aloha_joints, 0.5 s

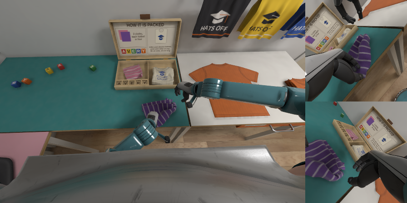R joints 58 52 -88 115 27 -51 56, 432 -170 883, 0 0 -100, 91 42 0, 31, tips 15 24 124, 21 70 125, 4 70 125. L joints 3 5 -55 107 -22 -77 44, 307 -15 810, -4 1 -100, -98 19 4, 18, tips 15 -31 124, 21 -63 126, 4 -63 125. Torso joints 382. Base. Head -3 61. Camera 110 -3 1420, 49 -2 -87, -4 -100 0
[0.044, 0.095, -0.953, 1.875, -0.391, -1.338, 0.771, 0.18, 0.015, -0.031, 0.124, 0.021, -0.063, 0.126, 0.004, -0.063, 0.125, 1.017, 0.916, -1.538, 2.010, 0.477, -0.883, 0.980, 0.32, 0.015, 0.024, 0.124, 0.021, 0.070, 0.125, 0.004, 0.070, 0.125, 0.382, 0.000, 0.000, 0.000, -0.045, 1.062]

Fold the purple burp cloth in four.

[0.042, 0.096, -0.953, 1.858, -0.396, -1.320, 0.779, 0.39, 0.015, -0.020, 0.124, 0.021, -0.073, 0.125, 0.004, -0.073, 0.125, 1.017, 0.916, -1.538, 2.010, 0.477, -0.883, 0.980, 0.33, 0.015, 0.023, 0.124, 0.021, 0.070, 0.125, 0.004, 0.070, 0.125, 0.382, 0.000, 0.000, 0.000, -0.044, 1.061]
